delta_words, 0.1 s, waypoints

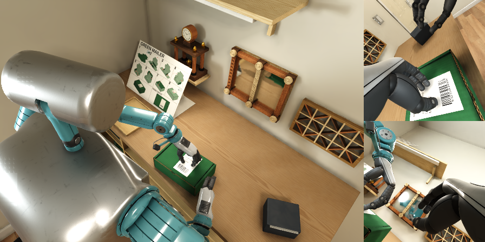R 108 856 478, 30 42 86, 14 -91 40, 20, tips 16 29 124, 21 64 126, 4 64 125. L 29 913 616, 3 100 -1, -94 3 33, 28, tips 17 -25 125, 21 -68 126, 4 -68 125. Base. Camera 1000, 0 73 69, 100 0 0

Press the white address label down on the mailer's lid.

R right 1 away 1 close 1i500500499m500500499 L down 5 away 2 tipaway 0t493501499i500500500m500500500 B500500500
